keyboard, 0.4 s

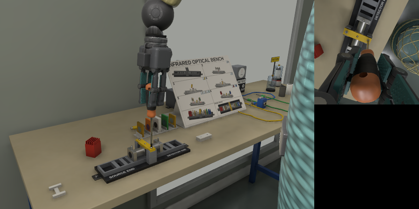R -16 212 691, -8 100 -6, 65 1 -76, 31. Camera 433, 0 32 95, 100 0 0

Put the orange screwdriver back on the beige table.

> d1 f1 s2 e29 x12
